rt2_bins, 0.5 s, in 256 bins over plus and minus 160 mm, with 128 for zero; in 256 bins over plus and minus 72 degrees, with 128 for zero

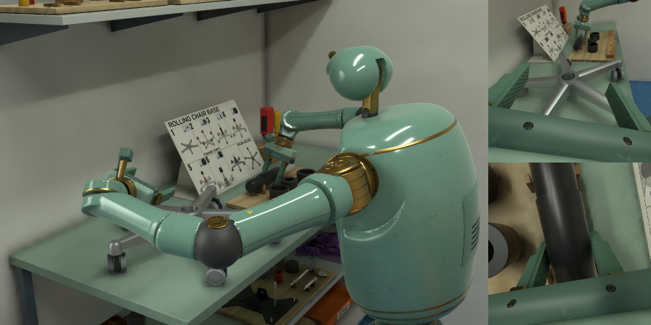R 608 -451 45, 23 35 -91, 97 -13 19, 50. L 561 295 278, 14 -98 -16, -94 -8 -34, 100. Base. Camera -261 1361 750, 45 -84 -31, -88 -47 -2

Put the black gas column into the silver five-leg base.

0 128 136 176 126 124 132 163 128 128 128 128 128 128 23 128 128 128
